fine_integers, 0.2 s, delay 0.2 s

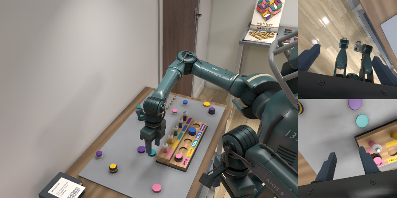R 458 -260 122, 2 -3 -100, -79 -61 0, 48. L 376 153 287, 0 0 -100, 0 -100 0, 110. Base. Camera 678 528 913, -21 -80 -56, -96 27 -3
45782,-26023,12163,28058,-13704,461,4776,37631,15318,28671,31411,12,3,11000,0,0,0

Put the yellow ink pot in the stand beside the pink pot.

54734,-27421,10489,28132,-13735,269,4776,37636,15307,28660,31404,11,4,11000,-16,-22,-1
